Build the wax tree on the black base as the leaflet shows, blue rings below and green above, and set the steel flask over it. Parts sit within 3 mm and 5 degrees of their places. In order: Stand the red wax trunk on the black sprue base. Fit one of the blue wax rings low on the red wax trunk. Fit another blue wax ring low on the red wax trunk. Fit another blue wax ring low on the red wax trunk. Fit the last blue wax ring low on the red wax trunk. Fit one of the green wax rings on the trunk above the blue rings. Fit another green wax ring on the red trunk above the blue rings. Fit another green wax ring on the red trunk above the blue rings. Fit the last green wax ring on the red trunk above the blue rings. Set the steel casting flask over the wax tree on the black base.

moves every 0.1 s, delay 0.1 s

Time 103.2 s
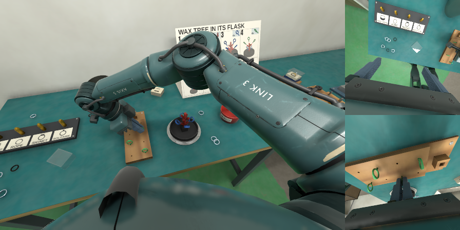C549 R471614331548587512475500597003e513537314 L387552292500600500597500525110e375503217 E485548

hold
hold
R500493500
R500486500
R502478501499499499500
R507472503496496496500
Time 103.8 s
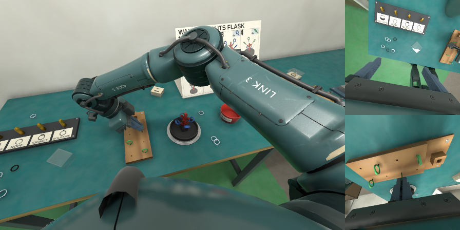C549 R471610331548587513475500597003e514535315 L387552292500600500597500525110e375503217 E485548

R518474505489488492500
R528479508484480487500
R533483510481477485500
R533485511481477485500
R533485511481478485500
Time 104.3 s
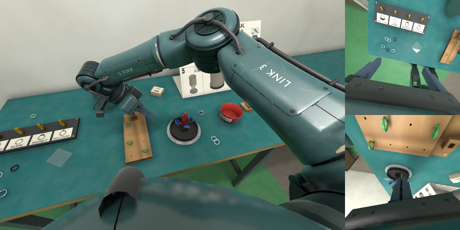C549 R484597335562578508450531581003e519529317 L387552292500600500597500525110e375503217 E485548

R533485511481477485500e508490503
R531486511481478486500e506484500
R528489509483481487500e506487500
R521500505488487491500e506497502
R513510502494493495500
